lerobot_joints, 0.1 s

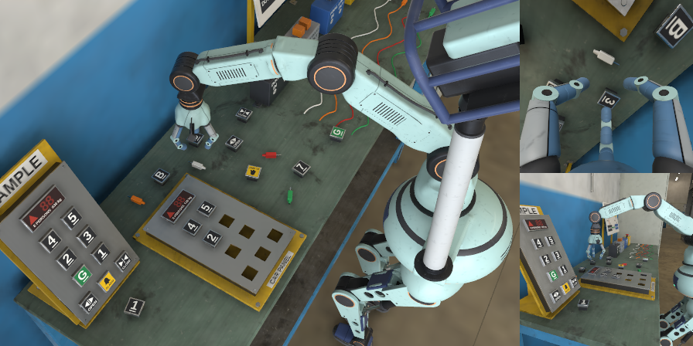R joints -18 44 61 -3 68 15, 591 194 66, -1 0 -100, 100 6 -1, 57, tips 0 -36 147, 32 18 146, -31 18 147. Torso joints 268. Base. Camera -20 957 1263, 27 -51 -81, -87 -50 2
{"j1.pos": -17.9, "j2.pos": 43.7, "j3.pos": 61.1, "j4.pos": -2.6, "j5.pos": 67.8, "j6.pos": 15.3, "grip.pos": 40, "thumb_x.pos": 0.0, "thumb_y.pos": -36.5, "thumb_z.pos": 146.8, "index_x.pos": 31.7, "index_y.pos": 18.3, "index_z.pos": 146.4, "middle_x.pos": -31.5, "middle_y.pos": 18.0, "middle_z.pos": 146.8, "t1.pos": 268.2, "forward.pos": 0.0, "left.pos": 0.0, "turn_left.pos": 0.0}

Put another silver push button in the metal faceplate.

{"j1.pos": -15.1, "j2.pos": 46.4, "j3.pos": 56.4, "j4.pos": -2.1, "j5.pos": 69.3, "j6.pos": 11.8, "grip.pos": 40, "thumb_x.pos": 0.0, "thumb_y.pos": -36.7, "thumb_z.pos": 146.9, "index_x.pos": 31.2, "index_y.pos": 18.7, "index_z.pos": 146.8, "middle_x.pos": -31.8, "middle_y.pos": 18.2, "middle_z.pos": 146.9, "t1.pos": 268.2, "forward.pos": 0.0, "left.pos": 0.0, "turn_left.pos": 0.0}
